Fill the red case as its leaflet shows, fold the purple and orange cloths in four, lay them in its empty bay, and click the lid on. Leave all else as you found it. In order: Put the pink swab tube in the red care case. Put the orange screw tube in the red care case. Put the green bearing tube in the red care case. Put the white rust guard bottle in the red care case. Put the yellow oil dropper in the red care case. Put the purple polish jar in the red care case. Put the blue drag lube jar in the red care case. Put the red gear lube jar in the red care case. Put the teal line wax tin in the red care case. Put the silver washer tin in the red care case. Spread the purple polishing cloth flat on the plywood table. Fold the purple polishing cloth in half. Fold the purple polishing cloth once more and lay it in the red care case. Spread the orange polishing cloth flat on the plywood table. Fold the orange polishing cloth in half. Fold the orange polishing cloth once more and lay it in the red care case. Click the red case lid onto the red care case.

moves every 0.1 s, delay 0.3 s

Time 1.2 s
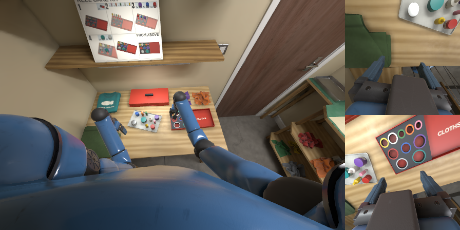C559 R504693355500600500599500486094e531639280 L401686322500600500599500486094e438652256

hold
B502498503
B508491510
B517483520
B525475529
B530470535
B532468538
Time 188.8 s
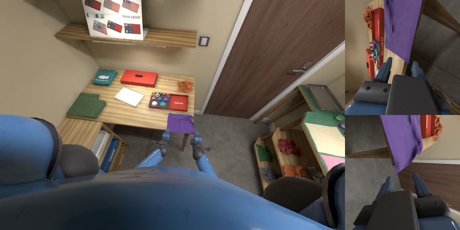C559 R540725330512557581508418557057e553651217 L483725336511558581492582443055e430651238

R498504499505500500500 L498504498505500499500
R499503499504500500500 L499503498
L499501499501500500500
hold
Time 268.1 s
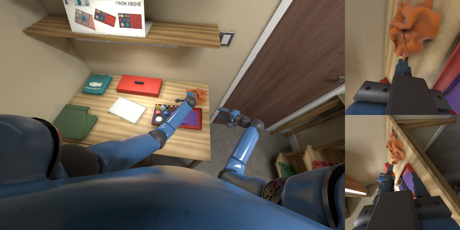C560 R574670352448550569530586460050e557651247 L528681398511566574491575435002e473636291

L505469497499500501500
L505469496498500501500
L505469495498500500500
L505470494498500500500
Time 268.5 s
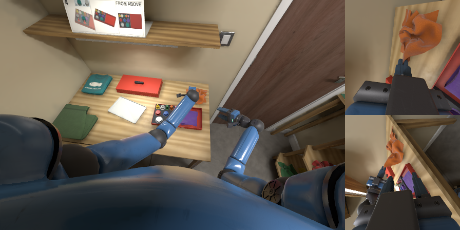C560 R574670352448550569530586460050e557651247 L530668397510568573490574433002e474635292

L505470494
L504469493499500500500
L502470491498500500500
L500472489
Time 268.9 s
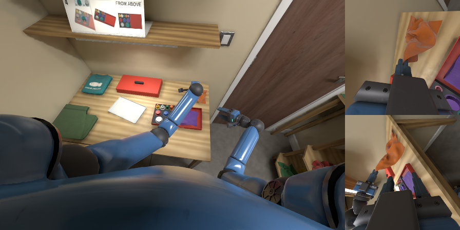C560 R574670352448550569530586460050e557651247 L532654395510570571490572431002e477633293

L500473488
L499476489
L499480490
L499486493
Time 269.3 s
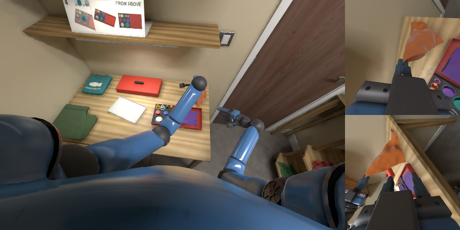C560 R574670352448550569530586460050e557651247 L532642390511571570490571430002e479632294

L499491496
L499495498
hold
hold
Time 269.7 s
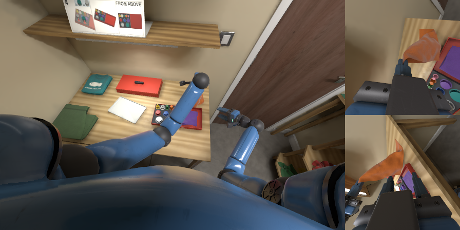C559 R574670352448550569530586460050e557651247 L532635387511571570490571430002e479632293

hold
R500499500 L500499500
R500496500e500496501 L500496500e501496500
R499490500e500490501 L500490500e500490500
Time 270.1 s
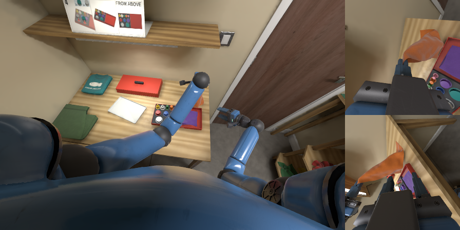C560 R574670352448550569530586460050e557651247 L532635387510571570490571430002e480632293

R499484500e500483501 L500483500e500484500
R500478499e501480501 L500478499e501480500
R500473499e501479501 L500473499e502478501
R500475500e501479501 L500476499e501478501
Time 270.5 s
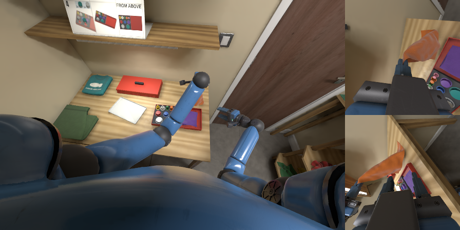C560 R574670352448550569530586460050e557651247 L532634387510571570490571430002e480632293

R500478500e501479501 L500478500e500479500
R500479500e500479501 L499480500e500479500
R500480500e500479500 L499479500e500479500
R499479500e500479500 L500479500e500479500
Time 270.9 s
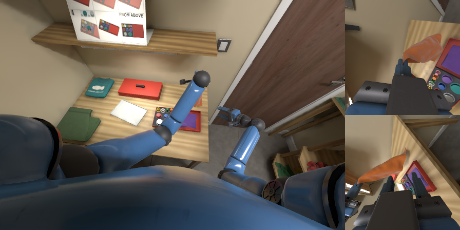C559 R574668352448550569530586460050e558651248 L532633387510571570490571430002e480631294

R499479499e500479500 L500479500e500479500
R500479499e500479500 L500479499e500479500
R500479500e501479501 L500479499e500479500
R500479500e501479501 L500479500e500479500
